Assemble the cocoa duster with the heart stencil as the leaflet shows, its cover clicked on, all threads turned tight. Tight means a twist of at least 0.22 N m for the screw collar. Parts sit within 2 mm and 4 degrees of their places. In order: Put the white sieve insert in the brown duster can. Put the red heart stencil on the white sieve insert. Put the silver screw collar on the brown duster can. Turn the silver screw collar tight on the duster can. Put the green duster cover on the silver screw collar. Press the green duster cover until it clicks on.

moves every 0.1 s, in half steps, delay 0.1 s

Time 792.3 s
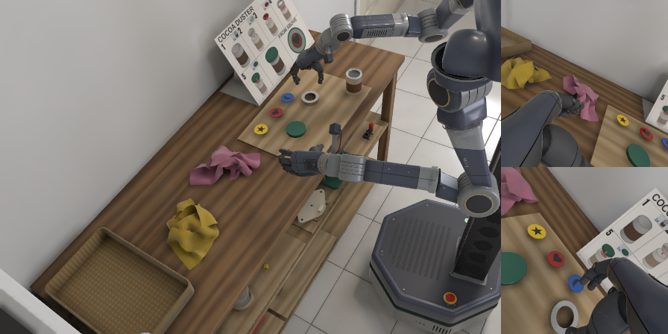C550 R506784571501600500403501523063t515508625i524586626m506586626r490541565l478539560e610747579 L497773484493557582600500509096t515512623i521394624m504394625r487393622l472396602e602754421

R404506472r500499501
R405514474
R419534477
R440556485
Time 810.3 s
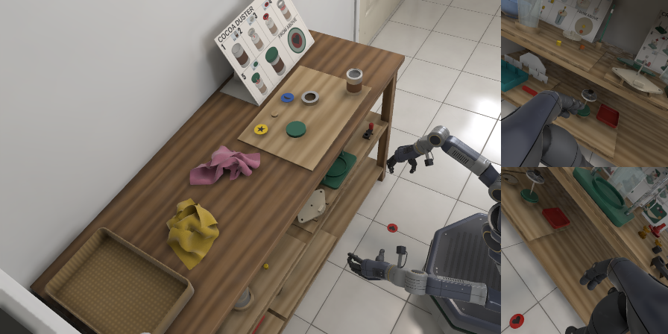C550 R598912561500600500403500523062t515508624i524586626m507586626r490540566l478539559e679885510 L547901461492557582600500510096t515512623i521394624m504394625r487393622l472396602e651879398

R500538500e500540500 L502540500e500540500
R502540500e500540500 L500540500e500540500
R502538500e502540502 L500536498e500540500
R500540500e500540500 L500538498e500540500
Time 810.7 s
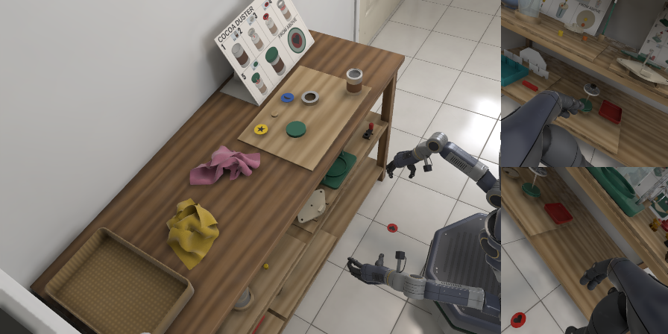C550 R598922561500600500403500523062t515508624i524586626m507586626r490540566l478539559e679896510 L547911461492557582600500509096t515512623i521394624m504394625r487393622l472396602e651890398

R500538500e500540500 L502540500e500540500
R500538498e500540500 L502540500e500540500
R502538500e502540502 L500536500e500540502
R502538500e502540502 L500536500e500540502
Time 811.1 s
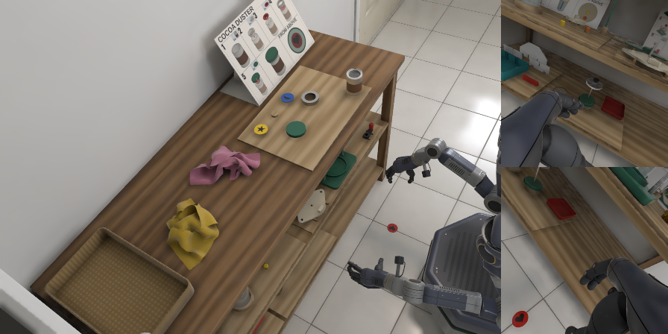C550 R598931561500600500403500523062t515508624i524586626m507586626r490540566l478539559e679905510 L547920461492557582600500509096t515512623i521394624m504394625r487393622l472396602e651899398

R500538500e500540500 L500538500e500540500
R500536500e500540502 L502538500e500540500
R502532500e503540507 L502532500e500540500
R502526500e506540513 L500524500e500538502
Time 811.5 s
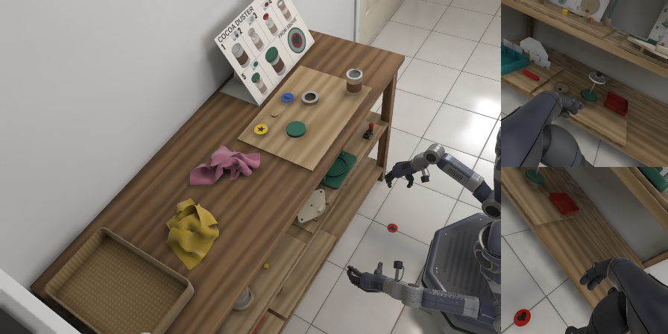C550 R598938561500600500403500523062t515508624i524586626m507586626r490540566l478539559e679912510 L547927461492557582600500509096t515512623i521394624m504394625r487393622l472396602e651906398

R500518498e504526509 L500516498e500528502
R500508498e502512502 L502508500e500512502
Re498502500 L500502500
hold
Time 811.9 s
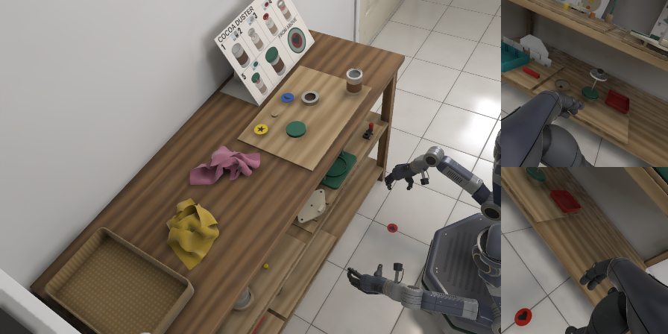C550 R598941561500600500403500523062t515508624i524586626m507586626r490540566l478539559e679918512 L547930461492557582600500509096t515512623i521394624m504394625r487393622l472396602e651912399

R500502500
hold
hold
Ri500501500m500499500
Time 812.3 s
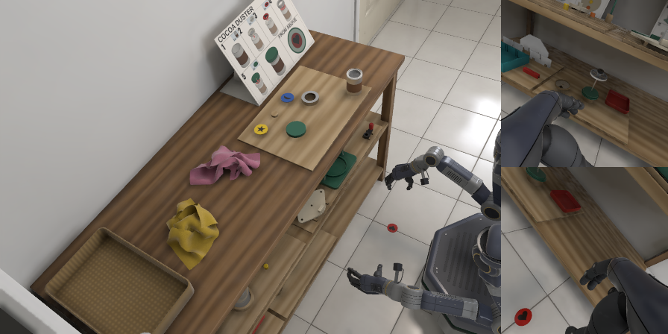C550 R598941561500600500403500523062t515508624i524586626m507586626r490540566l478539559e679918512 L547930461492557582600500509096t515512623i521394624m504394625r487393622l472396602e651912399

Rt500495501i498506501m499488496
Rt500488501i495513500m498470481
Rt500483499i493516498m499464463
Rt500486498i494512497m501474461
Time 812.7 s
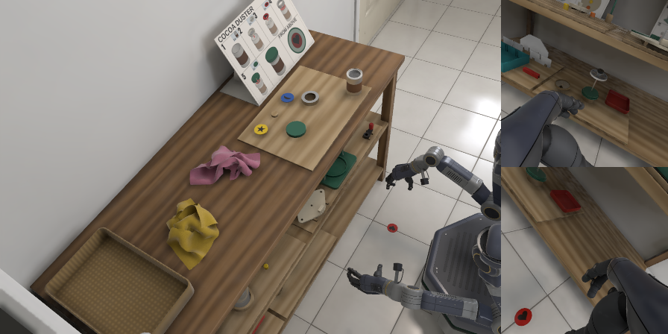C550 R598942561500600500403500523065t515499625i520596626m505561612r490540566l478539559e679918512 L547930461492557582600500509096t515512623i521394624m504394625r487393622l472396602e651912399

Rm501489474
Rt500496499
Rm500499494
Rm500500495
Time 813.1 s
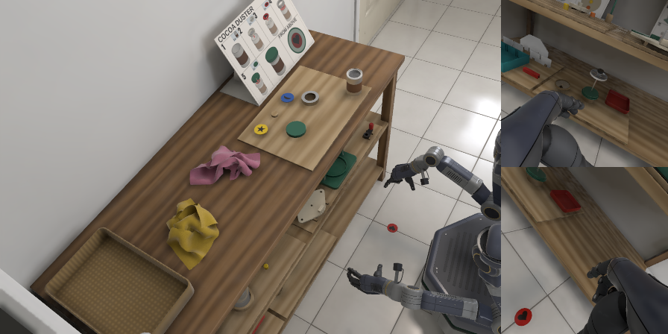C550 R598942561500600500403500523071t515488623i516605624m506543578r490540566l478539559e679918512 L547930461492557582600500509096t515512623i521394624m504394625r487393622l472396602e651912399

hold
hold
hold
hold
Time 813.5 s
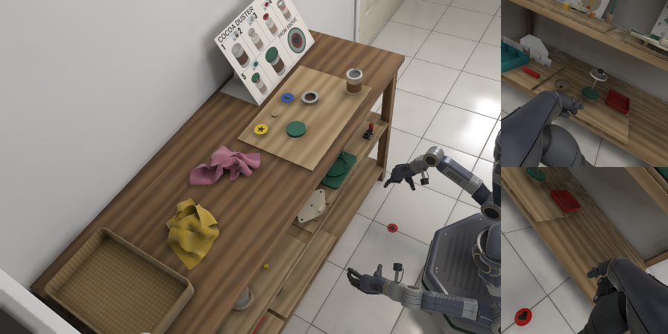C550 R598942561500600500403500523072t515488623i516605624m506544574r490540566l478539559e679918512 L547930461492557582600500509096t515512623i521394624m504394625r487393622l472396602e651912399

hold
hold
hold
hold
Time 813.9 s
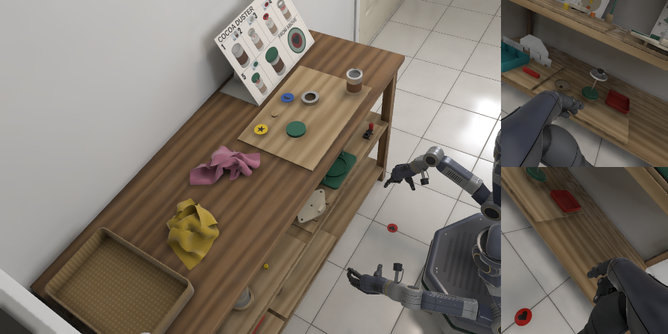C550 R598942561500600500403500523072t515488623i516605624m506544574r490540566l478539559e679918512 L547930461492557582600500509096t515512623i521394624m504394625r487393622l472396602e651912399

hold
R499526496t500509502i499491502
R498554491t500516501i499482498
R496574489t500515499i500484496
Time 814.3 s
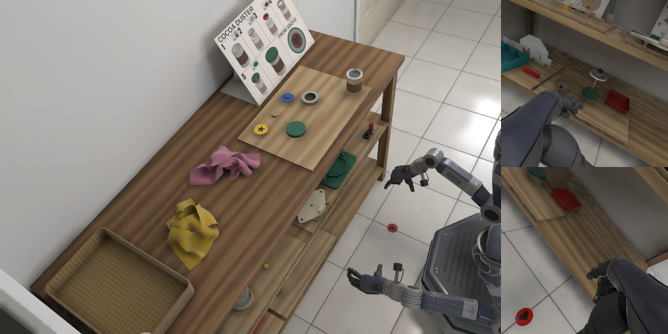C550 R598946560500600499403500523064t515493624i515599625m506544574r490540566l478539559e678917510 L547930461492557582600500509096t515512623i521394624m504394625r487393622l472396602e651912399

R496588487t500511494i501487487
R497596485t500508491i500495492
R497598485t500503494i500497493e491492472
R495598485t500504493e494494487
